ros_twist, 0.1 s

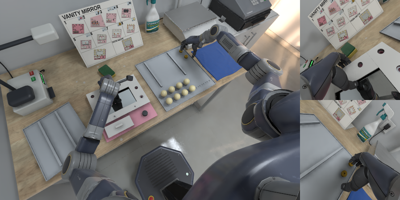R 617 -459 935, 0 0 -100, 96 28 0, 75, tips 15 2 124, 21 91 125, 4 92 125, -13 92 121, -27 90 109. L 606 81 920, 6 -3 -100, -100 1 -6, 60, tips 15 -9 125, 21 -84 125, 4 -84 125, -13 -84 122, -28 -80 109. Base. Camera 153 118 1611, 37 -24 -90, -49 -87 3

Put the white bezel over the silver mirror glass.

right_twist: {linear: {x: 0.000, y: 0.000, z: 0.000}, angular: {x: 0.00, y: 0.00, z: 0.00}}
right_gripper: {position: 0.075}
right_thumb: {thumb_x: 0.000, thumb_y: 0.000, thumb_z: 0.000}
right_index: {index_x: 0.000, index_y: 0.000, index_z: 0.000}
right_middle: {middle_x: 0.000, middle_y: 0.000, middle_z: 0.000}
right_ring: {ring_x: 0.000, ring_y: 0.000, ring_z: 0.000}
right_little: {little_x: 0.000, little_y: 0.000, little_z: 0.000}
left_twist: {linear: {x: 0.006, y: 0.000, z: -0.006}, angular: {x: 0.00, y: 0.00, z: 0.00}}
left_gripper: {position: 0.045}
left_thumb: {thumb_x: -0.006, thumb_y: 0.100, thumb_z: 0.020}
left_index: {index_x: 0.003, index_y: -0.046, index_z: 0.011}
left_middle: {middle_x: 0.006, middle_y: -0.044, middle_z: 0.010}
left_ring: {ring_x: 0.000, ring_y: 0.000, ring_z: 0.000}
left_little: {little_x: 0.000, little_y: 0.000, little_z: 0.000}
cmd_vel: {linear: {x: 0.000, y: 0.000}, angular: {z: 0.00}}
